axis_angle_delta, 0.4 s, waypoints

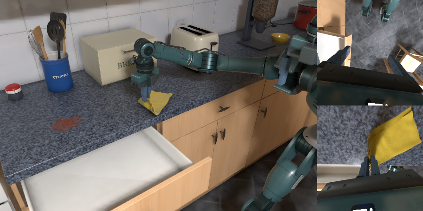R 479 -550 970, 0 0 -100, -97 -25 0, 7. L 351 -31 1201, 0 0 -100, 0 100 0, 110. Camera 949 217 1503, -48 -69 -54, -82 57 -1

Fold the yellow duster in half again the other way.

right position: -4.1 -2.2 1.2; rotation: -0.06 -0.03 1.00 17.3; gripper: 0.8
left position: 0.0 0.0 0.0
